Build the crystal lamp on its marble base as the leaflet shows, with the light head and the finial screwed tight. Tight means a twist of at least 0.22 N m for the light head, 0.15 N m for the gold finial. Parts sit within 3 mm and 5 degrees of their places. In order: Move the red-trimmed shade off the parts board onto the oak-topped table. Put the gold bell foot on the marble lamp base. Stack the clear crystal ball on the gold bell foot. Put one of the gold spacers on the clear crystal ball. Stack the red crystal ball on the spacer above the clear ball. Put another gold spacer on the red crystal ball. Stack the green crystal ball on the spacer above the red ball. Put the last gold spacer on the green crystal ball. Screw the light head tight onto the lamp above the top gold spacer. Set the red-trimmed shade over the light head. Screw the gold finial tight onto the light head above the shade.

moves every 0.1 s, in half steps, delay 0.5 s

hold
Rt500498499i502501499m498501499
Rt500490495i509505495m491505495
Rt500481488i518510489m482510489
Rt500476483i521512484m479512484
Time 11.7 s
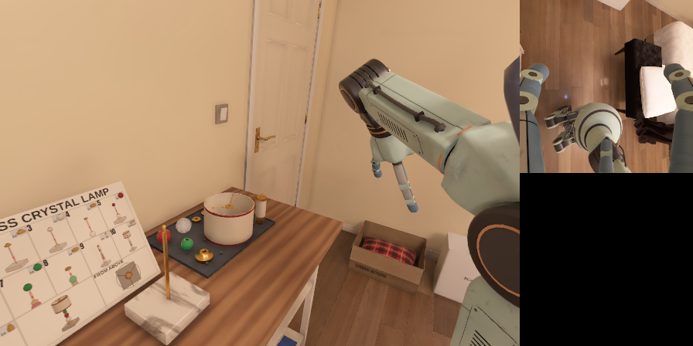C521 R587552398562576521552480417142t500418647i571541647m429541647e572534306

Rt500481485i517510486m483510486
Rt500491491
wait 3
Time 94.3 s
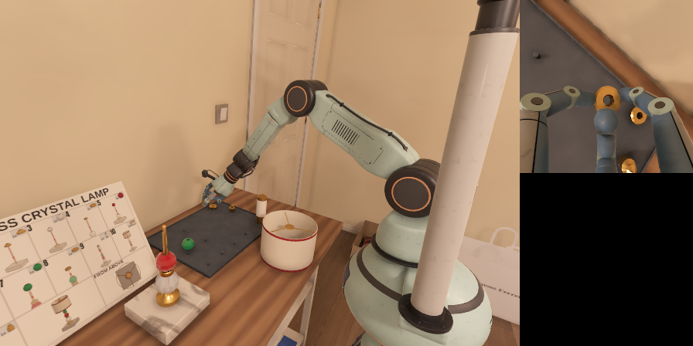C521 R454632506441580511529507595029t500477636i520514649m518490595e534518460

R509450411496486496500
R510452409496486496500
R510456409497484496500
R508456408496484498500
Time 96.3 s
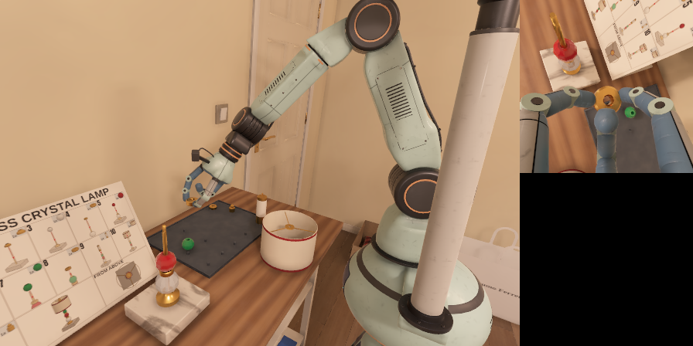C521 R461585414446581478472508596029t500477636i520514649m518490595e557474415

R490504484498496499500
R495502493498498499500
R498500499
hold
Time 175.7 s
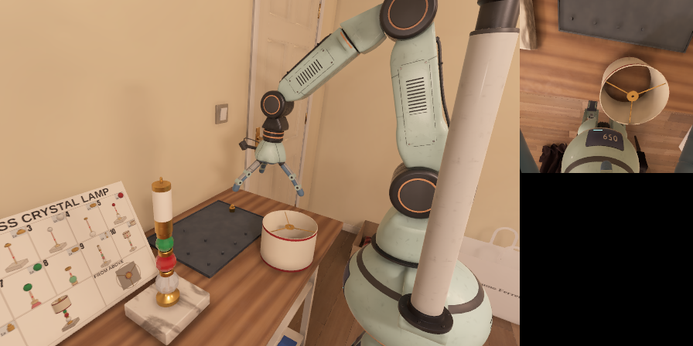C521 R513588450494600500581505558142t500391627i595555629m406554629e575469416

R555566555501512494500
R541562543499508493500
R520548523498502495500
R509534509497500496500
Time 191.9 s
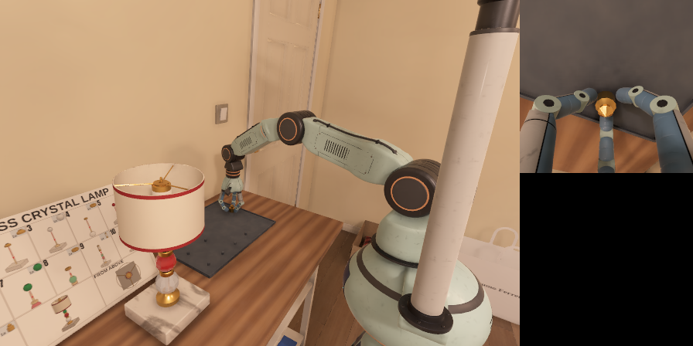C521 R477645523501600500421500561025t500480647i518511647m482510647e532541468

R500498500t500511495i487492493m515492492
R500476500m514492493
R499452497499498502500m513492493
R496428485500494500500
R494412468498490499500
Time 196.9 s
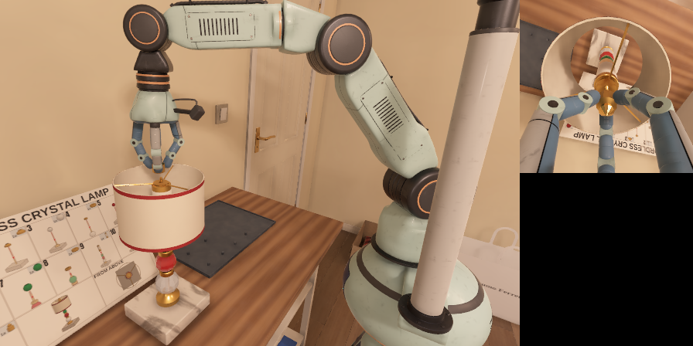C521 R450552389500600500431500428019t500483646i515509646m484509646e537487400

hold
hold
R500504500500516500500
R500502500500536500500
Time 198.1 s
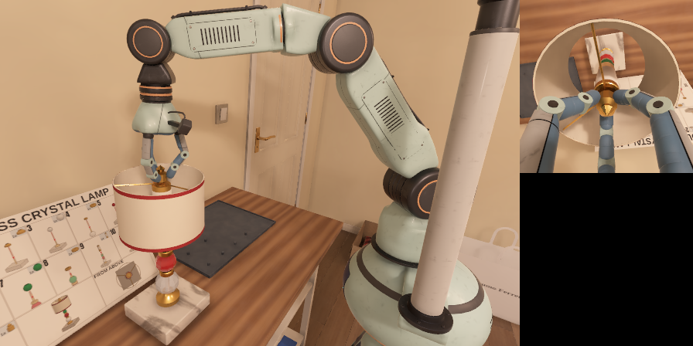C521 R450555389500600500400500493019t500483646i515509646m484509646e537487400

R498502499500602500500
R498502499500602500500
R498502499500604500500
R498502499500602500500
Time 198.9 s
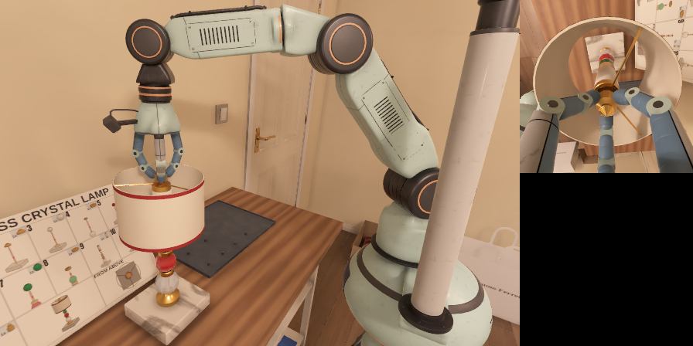C521 R450555389501600500492500600019t500483646i515509646m484509646e536487400

R500502500500604500500
R500502500502594501500
R500502500502560501500
R500502500500522500500
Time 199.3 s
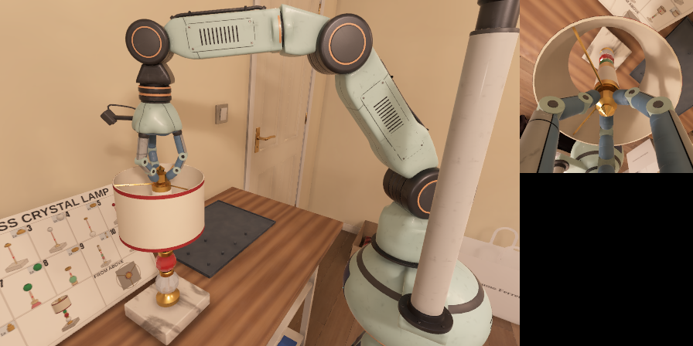C521 R450555389501600500564500577019t500483646i515509646m484509646e536487400

hold
hold
R498502499500496500500t500507497i491495496m509494496
R498502499500492500500t500499500i499500500m501500500
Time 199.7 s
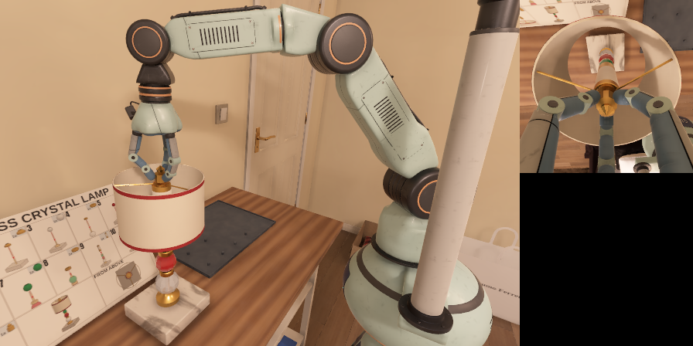C521 R450555389500600500594500533019t500483646i516509646m485509646e537487400

R500502500500476500500t500498500i502501500m498501500
R500502500500456500500t500496500i503501500m497502500
R500502500500426500500
R500500500500402500500i502501500
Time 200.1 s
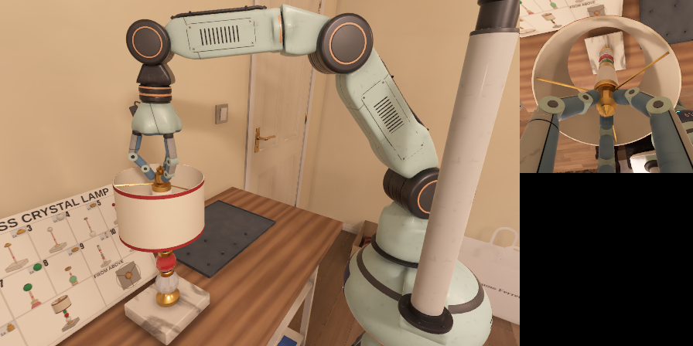C521 R450555389500600500594500533020t500483646i516509646m484509646e537487400

R500498500500396500500t500498500
R500498500500394500500i501501500m499500500
R500498500500390500500i501501500
R500498500500392500500t500499500m499500500
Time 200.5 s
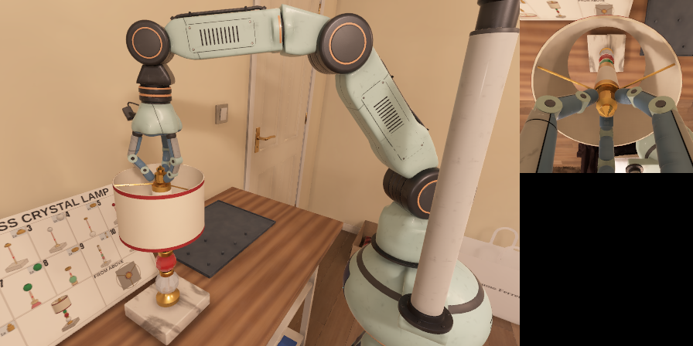C521 R450556389500600500573500569027t500479646i519510646m481511646e537487400

R502498501500394500500
R502498501500394500500i501500500m499501500
R499500502500392500500
R499500502500392500500
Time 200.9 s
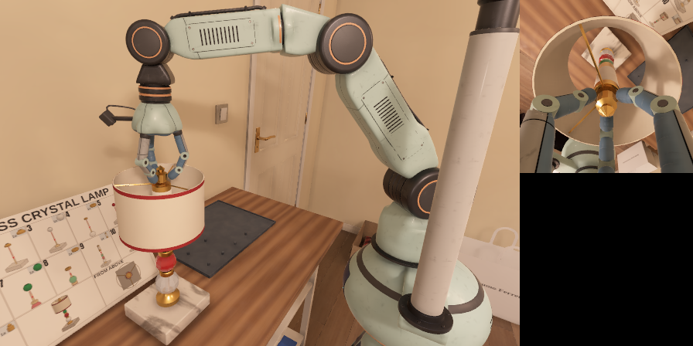C521 R450555389500600500510500599029t500477646i520511646m481511646e537487400

R500500500500394500500
R500500500500392500500
R500500500500394500500
R500500500500394500500
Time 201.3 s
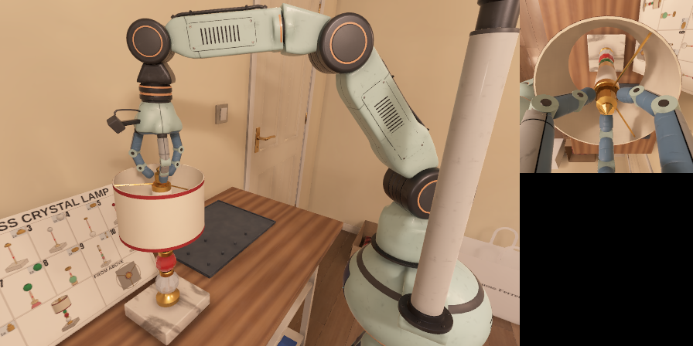C521 R450555389500600500428500569031t500476646i521512646m480512646e537487400

R500500500500394500500
R500500500500394500500
R500500500500392500500
R500500500500392500500
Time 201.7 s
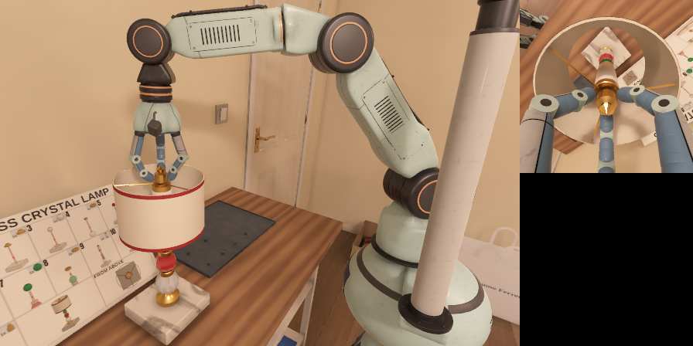C521 R450555389500600500400500495032t500476646i521512646m479512646e537487400

R500500500500394500500
R500500500502394501500
R500500500502390501500
R500500500500392500500
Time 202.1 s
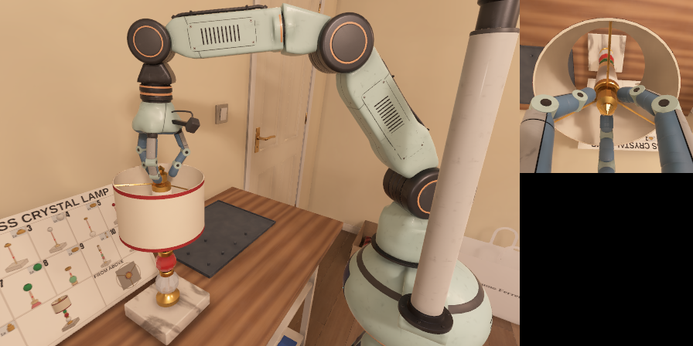C521 R450555389500600499427500431032t500476646i521512646m479512646e537487400

R500500500500392500500
R500500500500392500500
R500500500500392500500
R500500500502394501500
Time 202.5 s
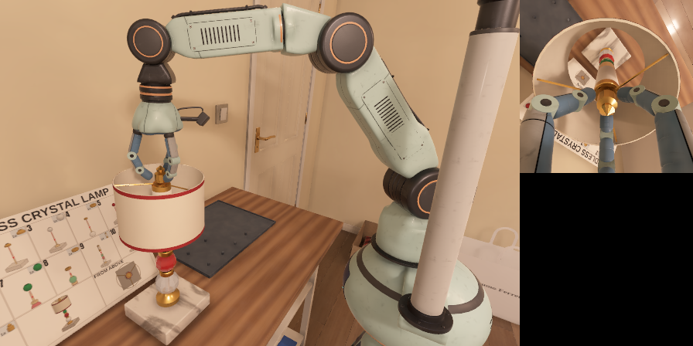C521 R450555389500600500500500400032t500476646i521512646m479512646e537487400

R500500500502394501500
R501500498500400500500
R500500500500438500500
hold
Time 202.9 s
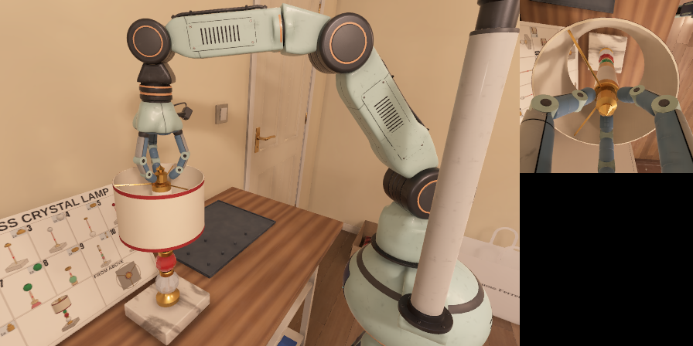C521 R450555389500600500579500439032t500476646i521512646m479512646e537487400

hold
hold
Rt500504500i496498500m504497500
hold
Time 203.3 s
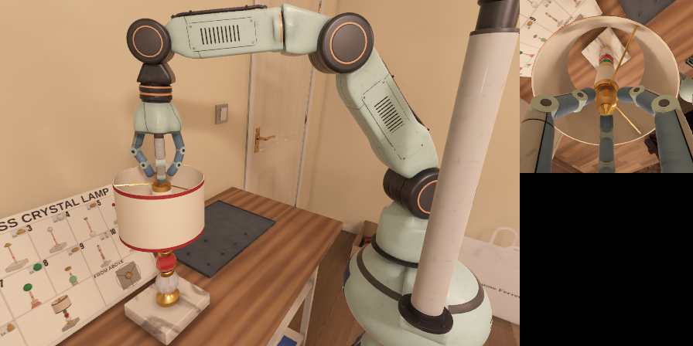C521 R450555389500600500600500492032t500476646i521512646m479512646e537487400

Rt500504500i496498500
Rt500504500i496498500m504498500
Rt500502500i496498500m501500500
Rt500499500i499500500
Rt500505498i493496497m508495496
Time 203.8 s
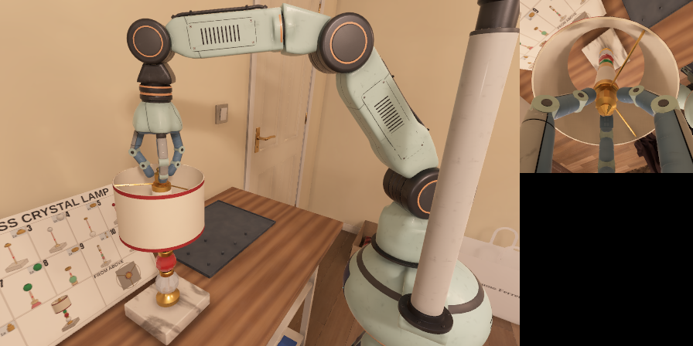C521 R450555389500600500600500492025t500480646i518510646m482510647e537487400

Rt500510495i488493493m514492492
R500500500500512500500t500511495i487492492m514492492
R500500500500532500500i488493493
R500500500500560500500m513492494
R500498500500586500500
R500498500500602500500i487493493m513491493
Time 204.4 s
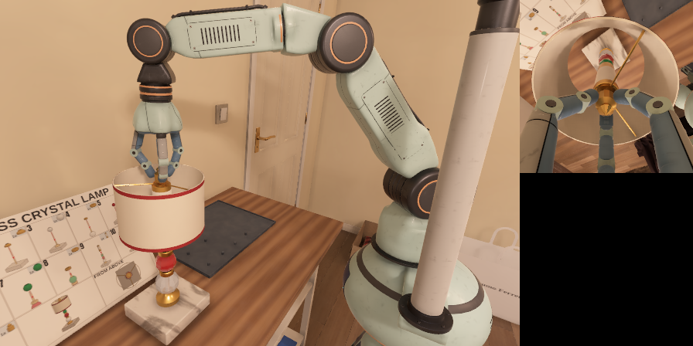C521 R450555389500600500600500491020t500482646i515509646m484509646e537487400

R500500500500606500500t500512495i485492492m515490492
R500500500500608500500t500513494i483491490m516489490
R500500500500606500500t500514494i482491490m517488490
R500500500500608500500
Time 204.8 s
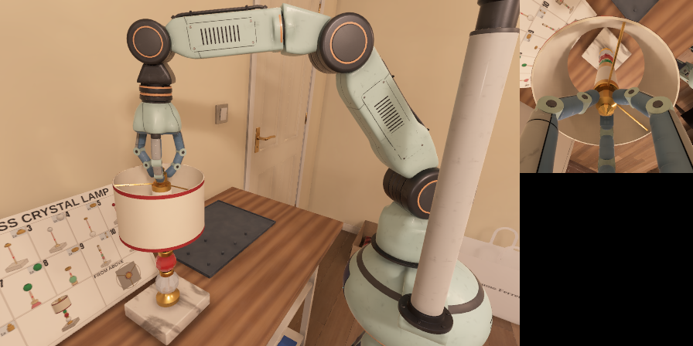C521 R450555389500600500582500443020t500482646i516508646m484510646e537487400

R499498502500608500500
R499500502500606500500
R500500500500610500500
R500500500500610500500
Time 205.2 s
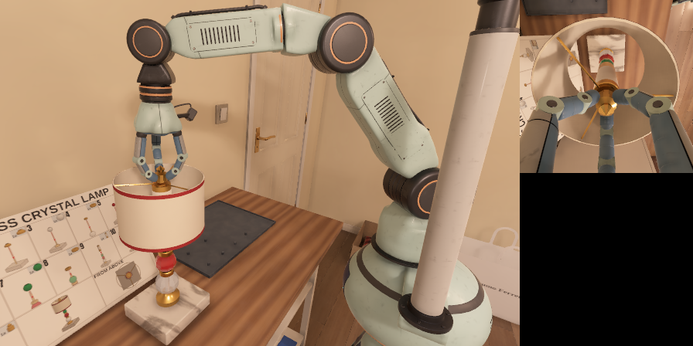C521 R450555389500600500515500401019t500482646i515508646m485510646e537487400

R499500502499608502500
R499500502499606502500
R500500500498608499500
R499500502498606499500
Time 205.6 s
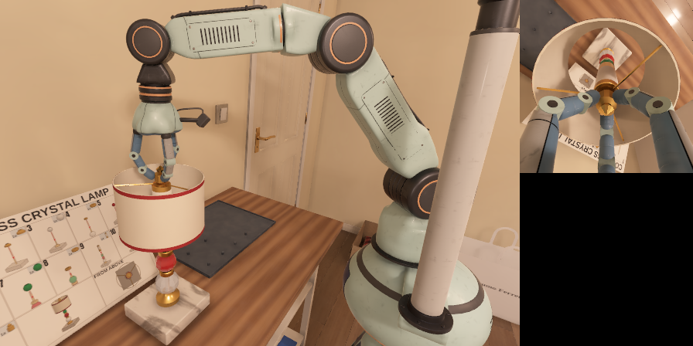C521 R450555389500600500447500415019t500482646i515508646m485510646e537487400

R499500502500606500500
R500500500500608500500
R500500500500610500500
R500500500500608500500t500514493i481492490m516487490
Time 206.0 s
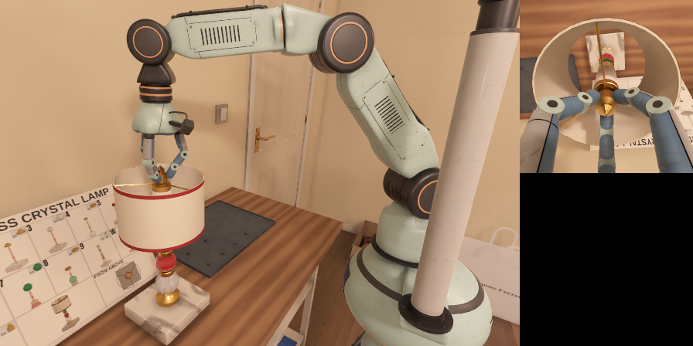C521 R450555389500600500400500490019t500482646i516508646m485509646e537487400

R500500500500606500500
R500500500500608500500
R502500501500608500500
R502500501500608500500
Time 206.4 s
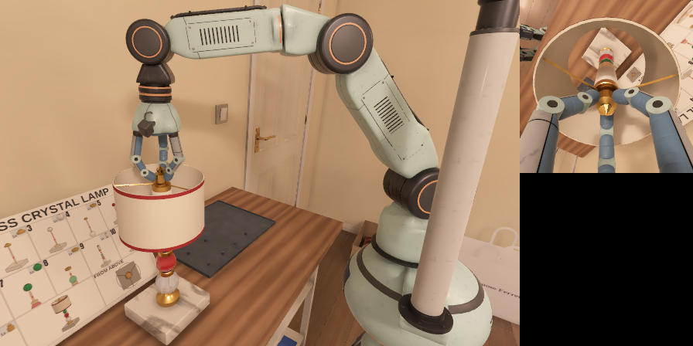C521 R450555389500600500424500565019t500482646i516508646m485509646e537487400

R500500500500606500500
R500500500502606501500
R502500501502606501500
R500500500500606500500
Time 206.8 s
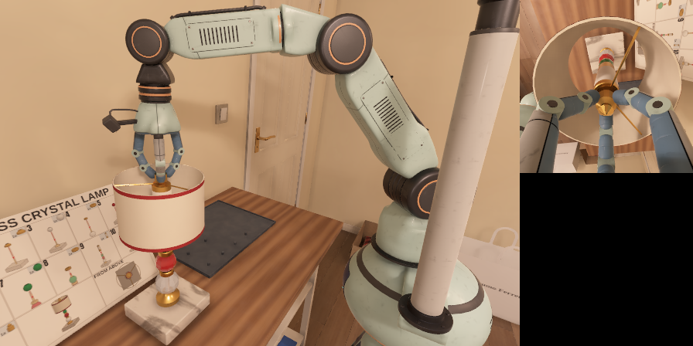C521 R450555389500600500485500599019t500482646i515509646m484509646e537487400

R500500500500606500500
R500498500500586500500
R500498500500540500500
R500500500500510500500
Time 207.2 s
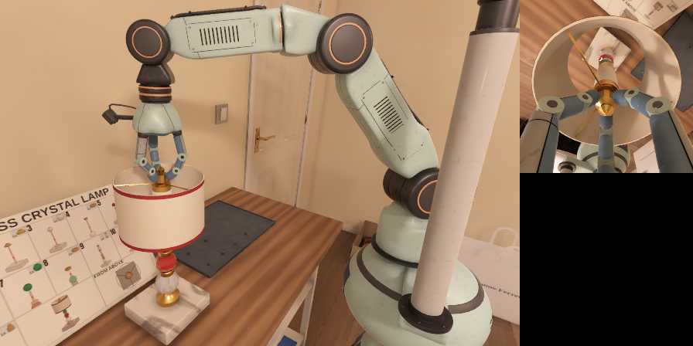C521 R450555389500600500569500573019t500482646i515509646m484509646e537487400

hold
hold
R500500500500498500500t500507497i491495496m509494496
R500500500500492500500t500499500i499500500m501500500
